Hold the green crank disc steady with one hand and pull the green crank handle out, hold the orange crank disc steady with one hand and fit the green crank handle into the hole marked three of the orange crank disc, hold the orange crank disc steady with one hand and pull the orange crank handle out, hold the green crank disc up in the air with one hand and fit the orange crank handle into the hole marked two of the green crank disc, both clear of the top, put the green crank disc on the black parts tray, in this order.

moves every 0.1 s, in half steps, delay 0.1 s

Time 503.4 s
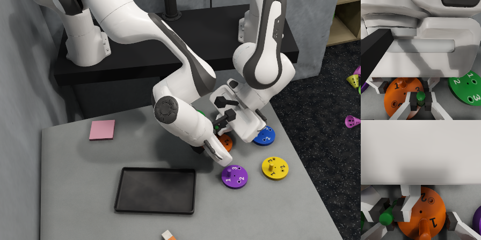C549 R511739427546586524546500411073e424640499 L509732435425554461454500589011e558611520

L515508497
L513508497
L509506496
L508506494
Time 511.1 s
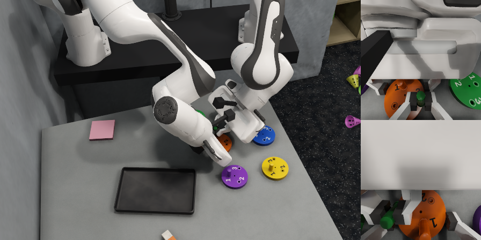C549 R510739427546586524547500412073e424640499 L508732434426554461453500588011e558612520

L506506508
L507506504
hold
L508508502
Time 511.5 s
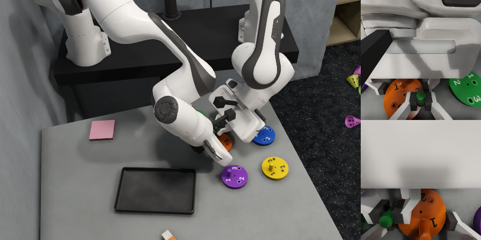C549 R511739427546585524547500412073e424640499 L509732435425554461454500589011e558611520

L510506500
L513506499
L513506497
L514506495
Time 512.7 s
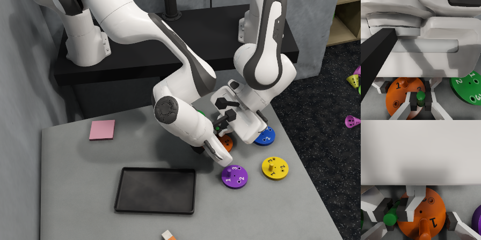C549 R511739426546585524546500411073e424641499 L510732434426554461453499588011e558612520

L504504499500504498500
L502504500499508498500
hold
L502506500500496500500
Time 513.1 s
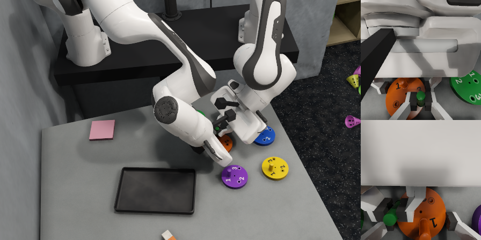C549 R511739426546585524546500411073e424641499 L510732434425554462455500589011e558612520

L502506500500492500500
L501504502
L503504503502502500500
L501504502502506500500
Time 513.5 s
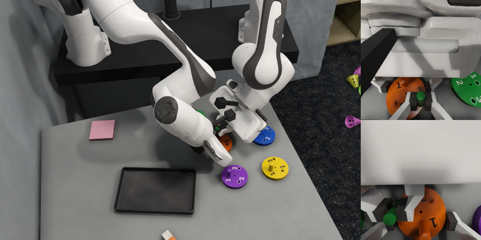C549 R510739427546585524547500411073e424640499 L510732434426554460453500588011e558612520

L502506500
L504506501
L506506501500494498500
L504506499500492498500
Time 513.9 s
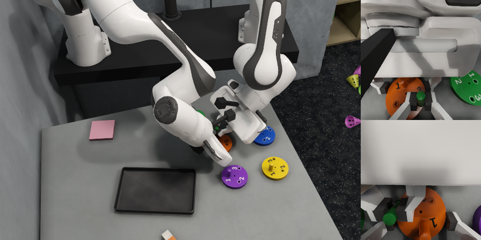C549 R510739427546585524546500411073e424640499 L510732434426554460453500588011e558612520

L504506499500498498500
L506506499502506500500
L506504499502506500500
L505504497500500498500
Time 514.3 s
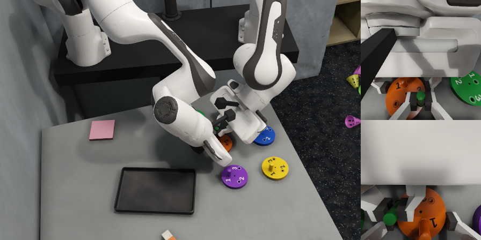C549 R510739427546585524546500411073e424640499 L510732434424554463455499589011e558612520

L503506497499496498500
hold
hold
L504500499500498502500
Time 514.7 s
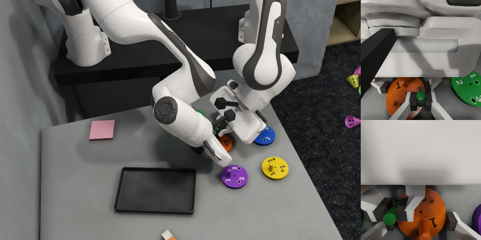C549 R510739426546585524546500411073e424641499 L509732433425554461454500589011e558612520

L504494499497498505500
L502492499493498511500
L500492498492500517500
L500498500494500515500
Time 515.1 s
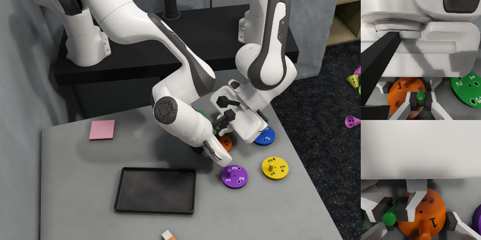C549 R510739426546585524547500411073e424640499 L510731433422546458453500588011e560612519

L500502500495500511500
L498502500496500507500
hold
hold
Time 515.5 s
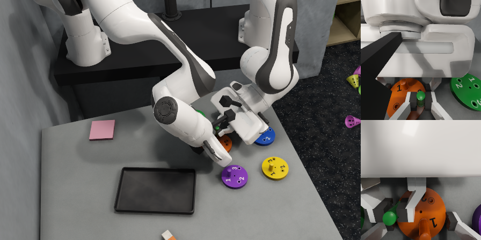C549 R510739426546586524547500412073e424641499 L509731433419541457453500588011e561613518

L498502500
L496506499
L496506499
L500506500
L500510500
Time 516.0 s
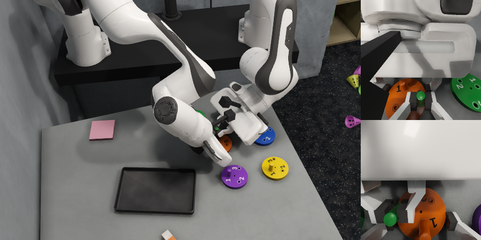C549 R510739426546586524547500411073e424641499 L509732433419541457453500588011e561613518

L500512500
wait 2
L498504501
L498498501
L498496501
hold
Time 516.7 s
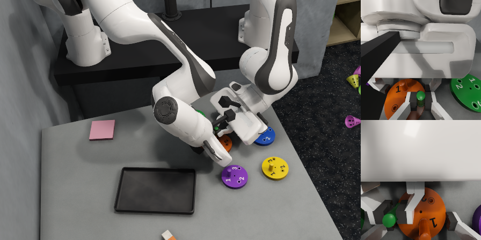C549 R510739426546586524547500412073e424641499 L509731433420541457453500588011e561613518

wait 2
L500502500
L500506500
L500506500
L500506500
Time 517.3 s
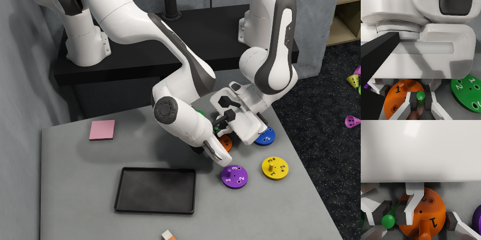C549 R510739426546586524547500411073e424641499 L509732433419541457453500588011e561614517

L500508500
L500508500
hold
hold
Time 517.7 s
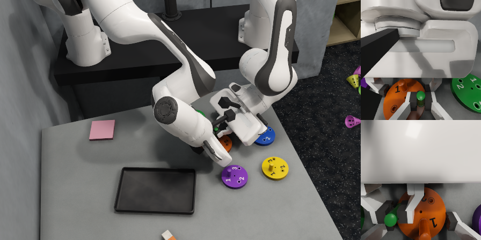C549 R510739426546586524546500411073e424641499 L509732433419541457453500588011e561614517

L500508500
L500512500
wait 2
L502506500
L502504500502500499510
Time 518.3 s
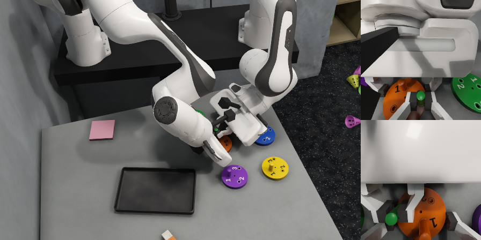C549 R510739426546586524547500411073e424641499 L508733433419540457453500588011e561614517

L502502500500500498507
hold
L500502500
L500502500
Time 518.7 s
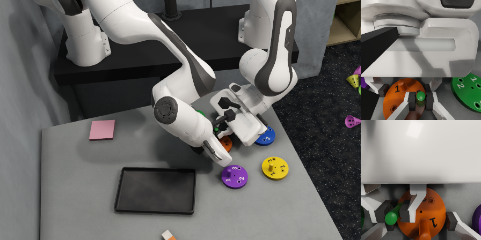C549 R510739426546586524547500411073e424641499 L509733433420541457453500588020e561614517

hold
hold
L500500500503500497500
L502500500503500495500
L500500500504500493500
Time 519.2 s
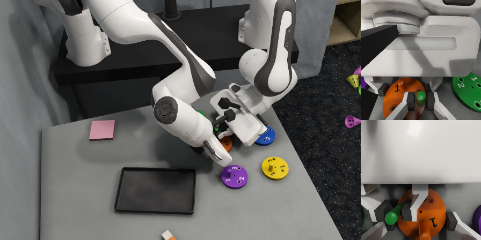C549 R510739426546586524547500412073e424641499 L509733433420542457453500588018e560614517

L502502500504500493500
L500500500504500493500
L502500500504500491500
L502500500504500493500
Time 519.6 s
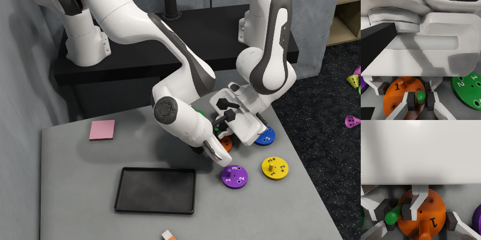C549 R510739426546586524547500412073e424641499 L509733433423549459453500588018e559613518

L501500502504500493500
L502500500504500493500
L498498500501500494500
L500502500501500496500
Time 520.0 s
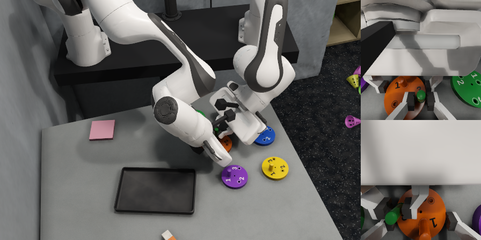C549 R510739426546586524547500412073e424641499 L509733434425553461453500588018e558612519

hold
hold
L500500500500500500482
hold
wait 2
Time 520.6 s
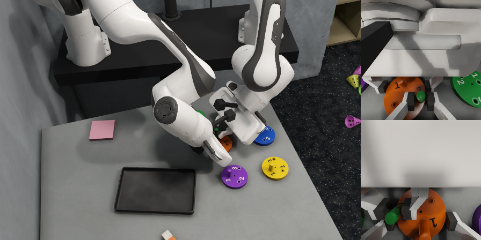C549 R510739426546586524547500411073e424641499 L509733434426555461453500588018e558612519

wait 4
L500502500
L500506500
L500508500
L500512500
L500514500
L502516500
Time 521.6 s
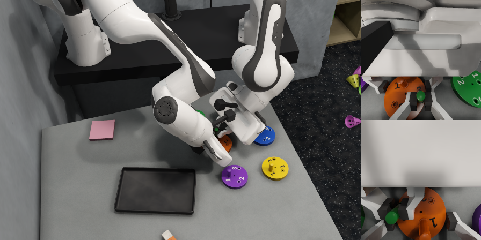C549 R510739426546586524547500411073e424641499 L509734433426554461453500588011e558613519

hold
hold
hold
hold
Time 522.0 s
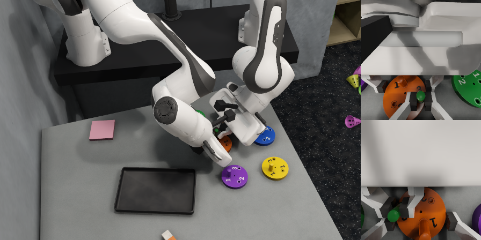C549 R510739426546586524547500411073e424641499 L509734433426554460453500588011e558613518

L501512502
hold
L500514502
hold
hold
L500506500
R500502500 L500500500
hold
R500504500 L500500500
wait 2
L500504500
L500510500
L500514500
L500516500
L500518502
L500520502
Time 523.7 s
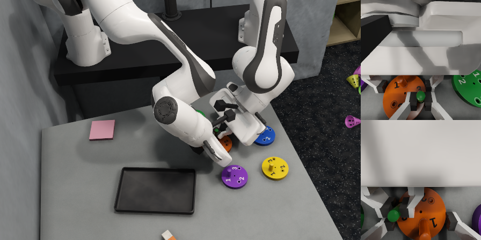C549 R510739426546586524547500412073e424641499 L509735433426554460453501588011e558613518

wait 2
L500514502
L500508502
L500504502
L500500502
L500498502
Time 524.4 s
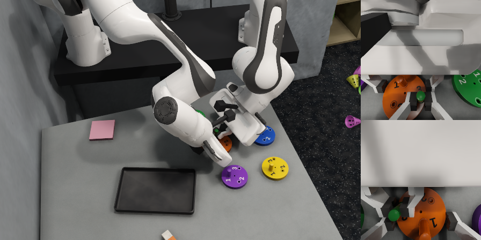C549 R510739426546585524547500412073e424641499 L509735433426554460453500588011e558613518

hold
hold
R500500500500500500500
hold
hold
hold
R500500500
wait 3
R500500500500500500510 L500500500500500500510
L500500500500500500508
hold
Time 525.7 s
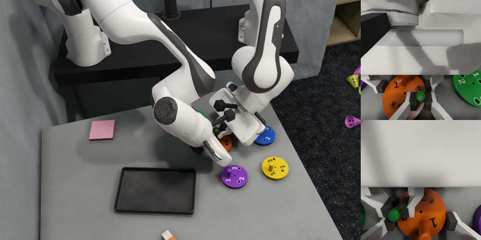C549 R510739427546585525547500412073e424641499 L509734434426555461453500588011e558613518

hold
hold
hold
R498496500 L506496501
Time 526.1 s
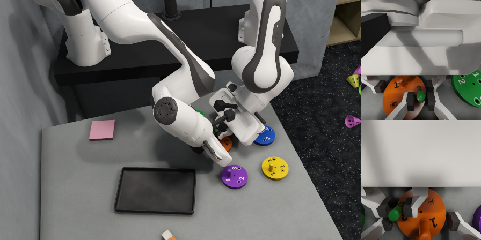C549 R510739427546585525547500412080e424641499 L509734434426555461453500588019e558613518

R493480494498500501500 L520484509
R483462492498502501500 L537470515
R475444492500510502500 L550460516502508500500
R470442495500520502500 L553456509502520500500
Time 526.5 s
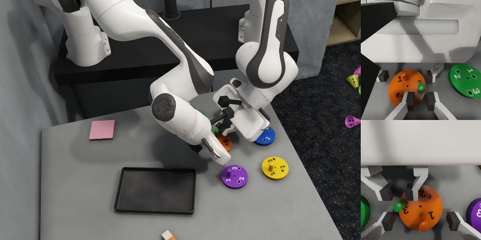C549 R508733425546586523545500411080e422635501 L515730436426555461454500589019e561608524

R473452500500528502500 L545464494500530500500
R476470504499532504500 L529472482500534500500
R478484507499534504500 L518480476500536500500
R483484510499534504500 L515482473500536500500
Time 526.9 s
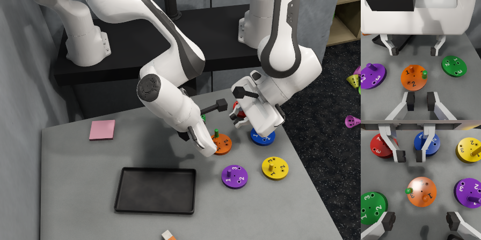C549 R502724425548587512524500403080e419624507 L523722434419555479475500597019e565608524

R490488508501534504500 L509488471500536500500
R496496507501534504500 L504494474500536500503
R500504508499534504500 L498500475500534500500
R506508510499534504500 L492506473500534502500
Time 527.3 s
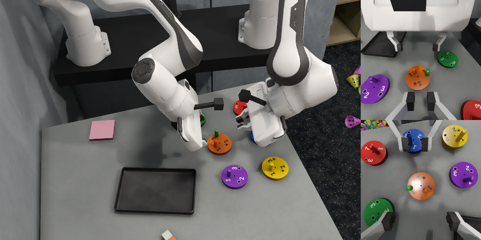C549 R500722427548588498496500400080e420619512 L525720428417555503503500600019e567615516

R512514509501536504500 L486510472500534502500
R517516506501534504500 L484516473500534500500
R518520509501532504500 L479516474500534500500
R517520508500530502500 L481516477500530502500
